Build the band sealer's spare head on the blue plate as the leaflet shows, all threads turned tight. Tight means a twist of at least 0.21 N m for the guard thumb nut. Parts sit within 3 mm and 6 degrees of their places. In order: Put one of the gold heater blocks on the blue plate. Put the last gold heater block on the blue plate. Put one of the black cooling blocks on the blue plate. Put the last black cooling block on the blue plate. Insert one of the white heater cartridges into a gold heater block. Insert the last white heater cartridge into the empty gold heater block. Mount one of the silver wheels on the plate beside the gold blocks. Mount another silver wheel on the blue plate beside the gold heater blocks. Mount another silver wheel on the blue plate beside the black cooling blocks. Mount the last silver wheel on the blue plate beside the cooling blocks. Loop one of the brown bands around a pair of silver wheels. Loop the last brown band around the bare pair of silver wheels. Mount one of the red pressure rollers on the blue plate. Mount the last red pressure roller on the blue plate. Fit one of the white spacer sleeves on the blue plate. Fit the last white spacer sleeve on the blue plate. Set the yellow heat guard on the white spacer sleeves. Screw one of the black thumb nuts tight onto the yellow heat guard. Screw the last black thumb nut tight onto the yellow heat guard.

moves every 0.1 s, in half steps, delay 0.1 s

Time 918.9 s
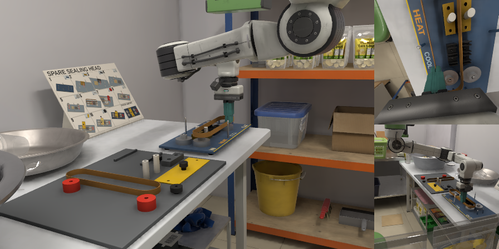C513 R538574564500600500410500544000e495513493

hold
R501500498
R498502495503500499500
R497504492505500498500
R498506495
R501510498503500497500
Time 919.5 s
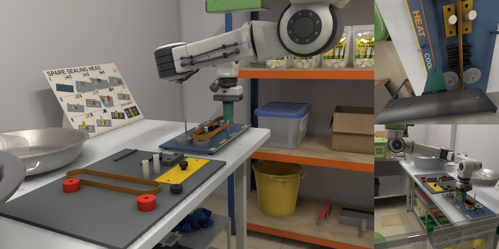C513 R537575563501600502410500544000e494514491

R500510500
R500508500
R502508501
R501506503
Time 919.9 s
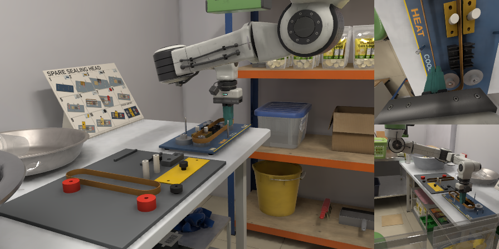C513 R537577563502600503410500544000e493516490

R501504503
R503502503
R501502503
R500504500
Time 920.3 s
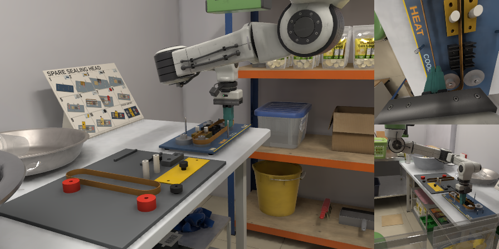C513 R538578563502600503410500544000e494516491

R500506500499500502500
R500508500
R500508500497500501500
R500508500497500501500
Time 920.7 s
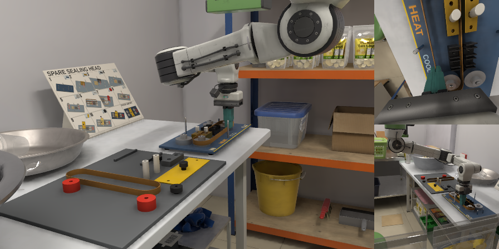C513 R538580563501600502410500544000e494517491

R501508498497500501500
R501508498497500501500
R500510500
R500510500
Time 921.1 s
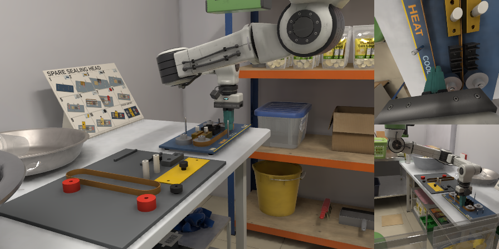C513 R538581563500600500410500544000e495517492

hold
hold
R500502500500500500513
hold
R500500500
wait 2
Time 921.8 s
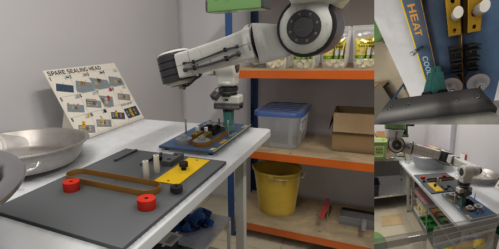C513 R538582563500600500410500544004e496518492

hold
hold
hold
R499476497
R497450492500504500500e490470498
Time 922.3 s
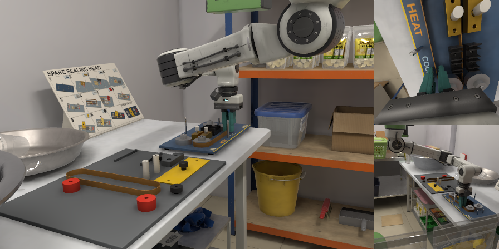C513 R538582563500600500410500544013e496518492

R485428474500516500500e474454480
R470420453500530500500
R456428429500538500500
R446444412500542500500
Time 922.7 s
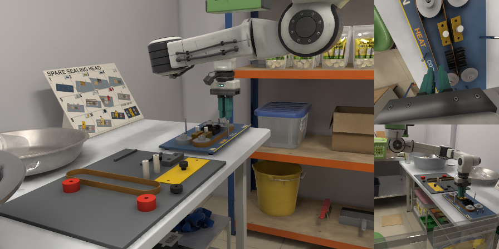C513 R533567556500600501418500558013e490510487

R439460403500542500500e448478402
R436474399498542499500e451480390
R435484397498544499500e460486385
R436492395498544499500e467494378
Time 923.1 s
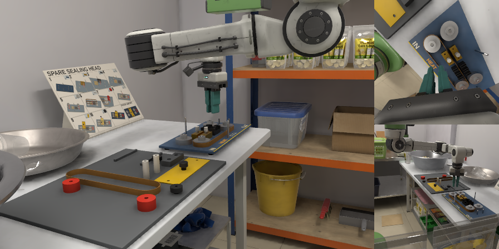C513 R520559534500600501441500580013e479505466

R436498395499542502500e477498375
R436502395499542502500e487500373
R434506394498544499500e497502368
R435508397498544499500e506500368
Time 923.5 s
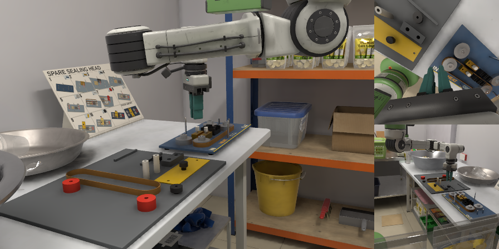C513 R506559511500600501470499595013e474504439

R435512397500542500500e518500375
R436514395500542500500e529512375
R435514397500544500500e538520379
R437516397500544500500e546524385
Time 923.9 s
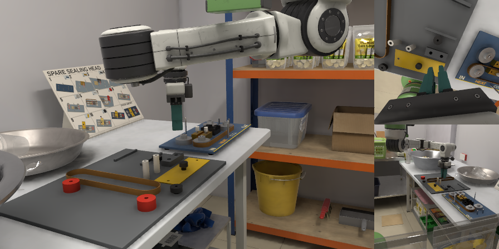C513 R492561488500600501501499600013e478505410

R437516397499544502500e551518394
R437516397497542501500
R441518403497540501500
R445518414500536500500
